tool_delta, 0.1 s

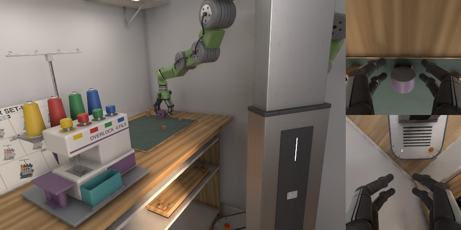R 462 549 1207, 0 100 0, -97 0 -22, 40, tips 18 -28 146, 18 28 147, -18 28 147, -18 -28 147. L -86 396 1460, -4 100 -5, 83 0 -56, 76, tips 18 46 147, 18 -46 147, -18 -46 146, -18 46 146. Base. Camera 1236, -2 27 96, 100 7 0

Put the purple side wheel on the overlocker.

R500500500500500500501i500500500m500500500r500500500 L500500500500500500479t500489500i500512500m500512500r500488500 B500500500
